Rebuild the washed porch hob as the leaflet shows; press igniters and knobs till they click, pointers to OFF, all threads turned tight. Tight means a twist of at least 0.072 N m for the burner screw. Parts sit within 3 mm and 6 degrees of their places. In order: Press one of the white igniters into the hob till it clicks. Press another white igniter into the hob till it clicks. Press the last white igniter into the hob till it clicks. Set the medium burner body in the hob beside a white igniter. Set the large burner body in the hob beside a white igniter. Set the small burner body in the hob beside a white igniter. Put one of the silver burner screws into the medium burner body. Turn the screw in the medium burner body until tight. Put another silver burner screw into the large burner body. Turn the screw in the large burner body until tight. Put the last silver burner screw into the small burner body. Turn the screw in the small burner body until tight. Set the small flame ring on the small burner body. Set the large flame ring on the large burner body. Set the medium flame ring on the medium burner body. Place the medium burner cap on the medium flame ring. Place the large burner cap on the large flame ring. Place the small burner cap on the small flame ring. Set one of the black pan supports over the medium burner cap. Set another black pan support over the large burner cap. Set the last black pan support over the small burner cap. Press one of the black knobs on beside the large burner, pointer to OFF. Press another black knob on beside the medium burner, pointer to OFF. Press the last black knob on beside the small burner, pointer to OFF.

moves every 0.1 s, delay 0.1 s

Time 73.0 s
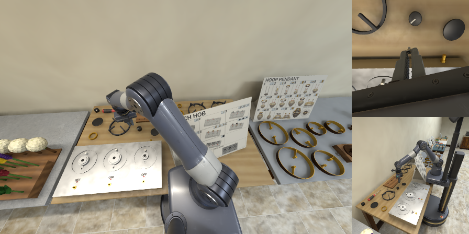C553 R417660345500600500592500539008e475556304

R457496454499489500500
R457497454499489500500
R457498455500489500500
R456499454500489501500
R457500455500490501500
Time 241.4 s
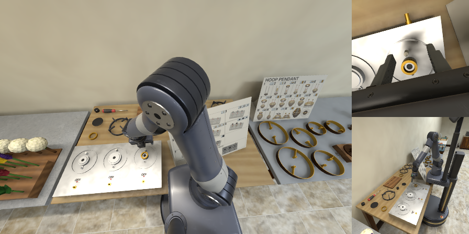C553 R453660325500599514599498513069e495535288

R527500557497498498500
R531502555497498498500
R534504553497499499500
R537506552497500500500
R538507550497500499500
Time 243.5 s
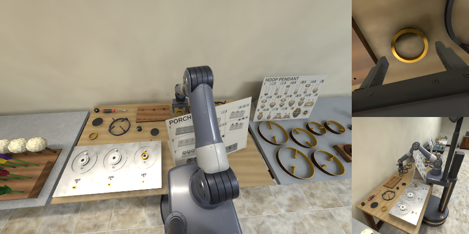C553 R502686398500600500600500508089e515568339

R500499498
hold
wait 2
R501507501
R500516502
R500519501
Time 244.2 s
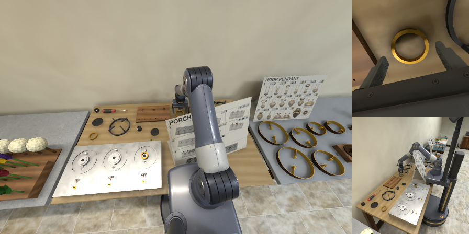C553 R502689398500600500600500508089e514570341

R500516500
R501508500
R501502499
hold
R501499499500500501460
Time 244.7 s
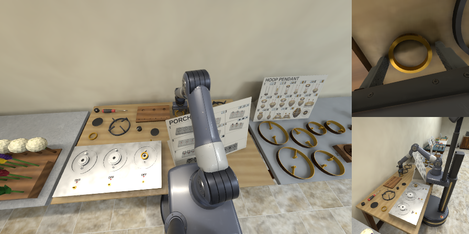C553 R502694398500600500600500508089e514574342

R500499500500500501460
R501499499500500500460
R501499499500500500460
R501499499500500500460
R500499500501500500490
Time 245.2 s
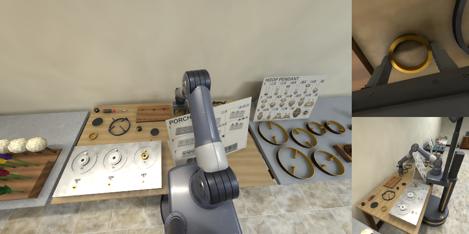C553 R502694398499600500600501508072e514574342

R500499499501500500490
R500499499500500500490
hold
hold
R501499499
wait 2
R501488499
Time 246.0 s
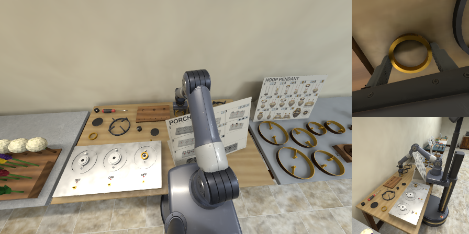C553 R501694398499600500600501508072e514573342

R500476499
R494460494
R487451486
R476451475
R467460466
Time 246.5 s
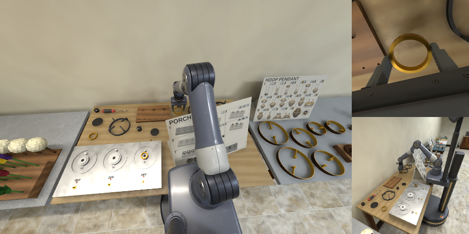C553 R496674393499600501600501508072e512559332

R460471460
R457478457
R456485456
R455488454
R454490454
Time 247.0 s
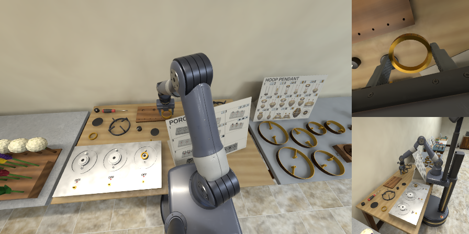C553 R473663370500600501600500508072e502547315

R455491454
R456492455
R455493455
R455494455
R454495454
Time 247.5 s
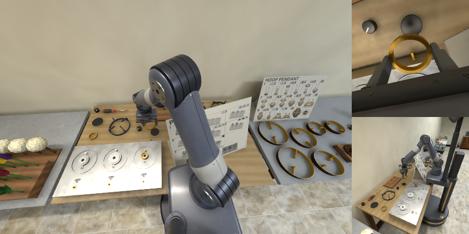C553 R448659345500600500600500508072e492543302

R454496454
R455497455
R455498455
R455500455
R455503455
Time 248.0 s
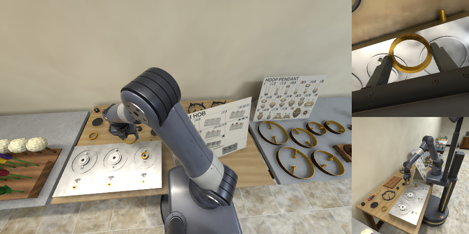C553 R423658320499600500600501508072e480545290

R456506456
R460513461
R468519468
R482522482
R494521493
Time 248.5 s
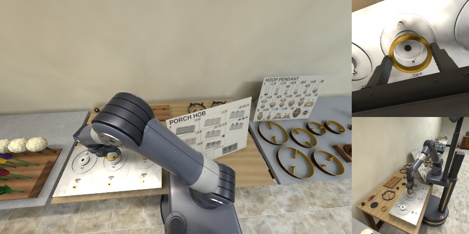C553 R404666302499600500600501508072e467554283

R500512500
hold
hold
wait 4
R502499501
hold
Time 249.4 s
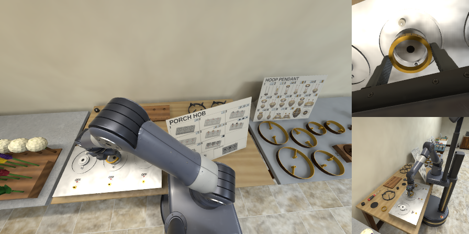C553 R404670302499600500600501508072e465555284

R501499500
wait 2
R501503500
R501508500
R501509500
R501506500
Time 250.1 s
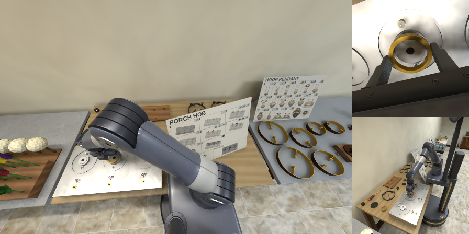C553 R404672302499600500600501508072e464557284

R501505499
R501505499
R501503500
hold
hold
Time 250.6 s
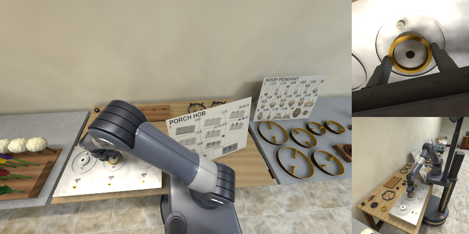C553 R404675302499600500600501508072e463558284

R501500500500500500510
hold
hold
hold
R501493500
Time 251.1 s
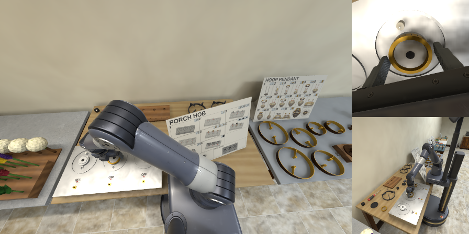C553 R404675302499600500600501508082e463558285

R501483500
R503475505500500500491
R508473515
R516480530
R523492545
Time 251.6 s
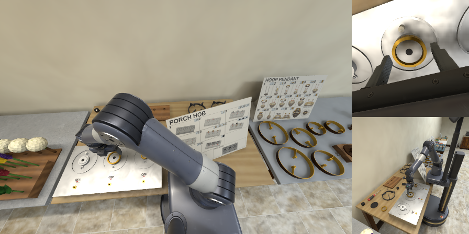C553 R407664309499600500600501508073e469552287

R528500554
R530504557
R530507558
R530508559
R529508557
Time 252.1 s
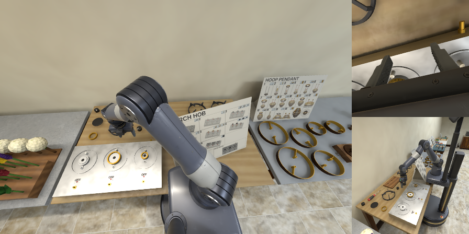C553 R422667340499600499600501508073e476554303

R528507555501500499500
R524506546
R517503531
R510500517
R504499507
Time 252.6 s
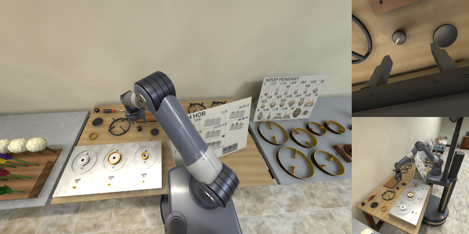C553 R433669361500600500600500508073e480559314

hold
R501499499
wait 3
R501499498
hold
hold
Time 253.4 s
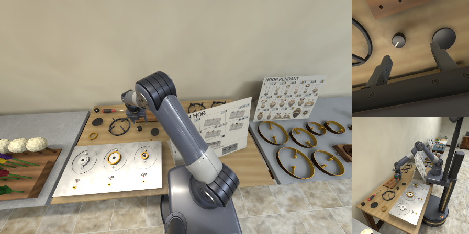C553 R433669361500600500600500508073e480559314

hold
B496500500
B484500500
B469500499
B456501499
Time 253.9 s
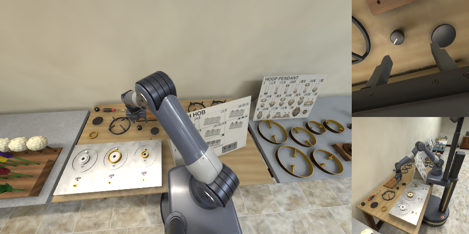C554 R433669360500600500600500508073e480559313

B449501500
B448501500
B454500499
B465500499
B481500500
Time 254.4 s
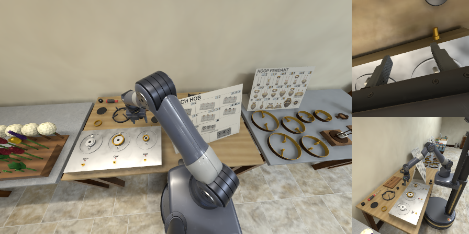C553 R433669362500600501600500508073e480559315

B494502500
B501509500
B502518500
B500527500
B500536499
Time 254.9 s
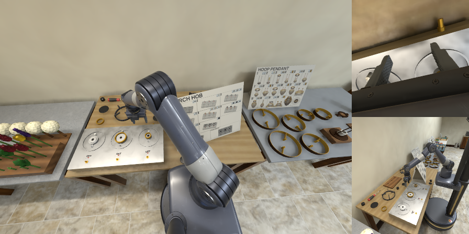C553 R432669361500600500600500508073e480559314

B500543499
B500551499
B500556499
B501562499
B501566500
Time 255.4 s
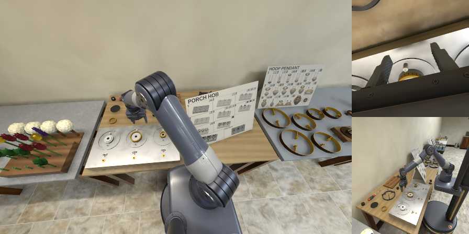C553 R432669361500600500600500508073e480559314

B501567500
B500569499
B500569499
R501499499 B501567499
B501564499
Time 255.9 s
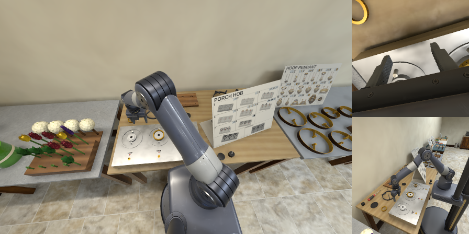C553 R433669361500600500600500508073e481559314

B501560499
B500556499
B500550499
B500543500
B501535500
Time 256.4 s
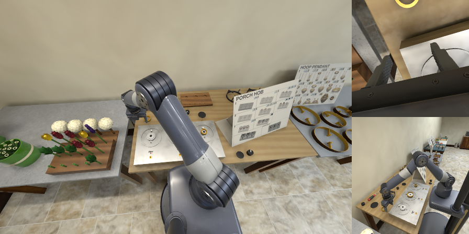C553 R433669361500600500600500508073e481559314

B500527500
B500517500
B500507500
hold
hold
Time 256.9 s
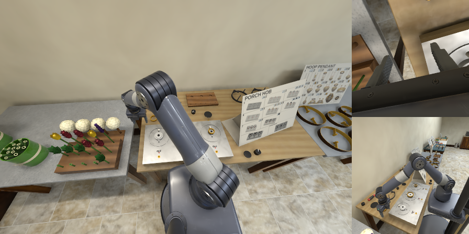C553 R433669361500600500600500508073e481559314

hold
hold
R505502506
R511505514
R518508526
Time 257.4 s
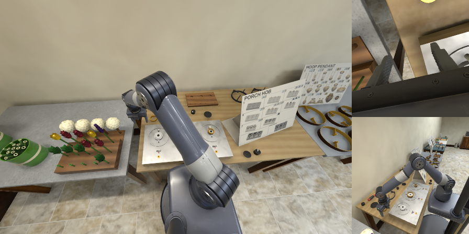C553 R435670364500600500600500508073e481560316

R523508535
R526509540
R526512539500499500500
R520518530
R513524519
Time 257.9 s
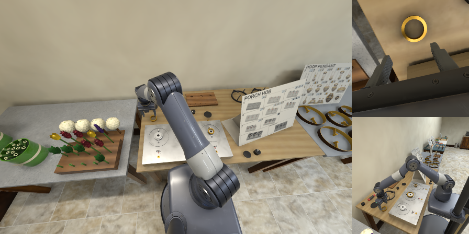C553 R447677383500600500600500509073e486569328

R507523508
R504518503
R501509500
hold
R501499499
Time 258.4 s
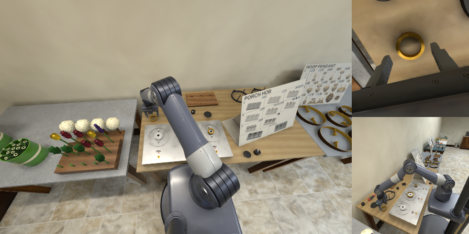C553 R448686386500600500600500509073e485575331

hold
R501499499
hold
R501504500
R501512501500500501500
R501517501
R501517500
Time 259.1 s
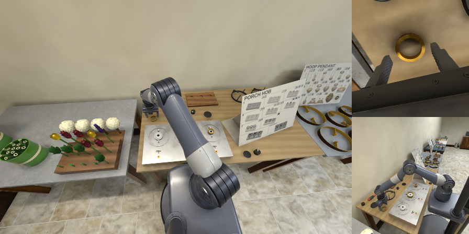C553 R448689387500600500600500509073e485578333

R501512499
hold
R501500499
hold
R501499499500500500460
R501499499500500500460
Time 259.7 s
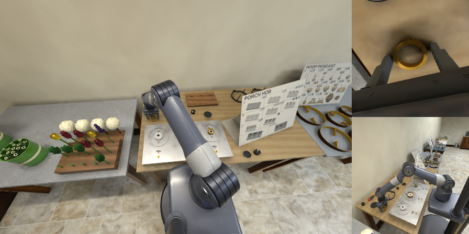C553 R448694387499600500600501509073e484580333

R501499499500500500460
R501499500500500500460
R501499500500500500460
R501499499500500500490
R501499499500500500490
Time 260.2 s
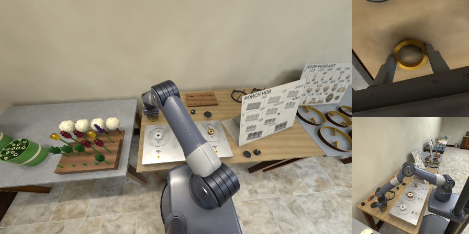C553 R448694387500600500600500509056e484580333

R501499499500500500490
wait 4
R501488499
R501475498
R503459494
R505450486
R510452471
R515462456
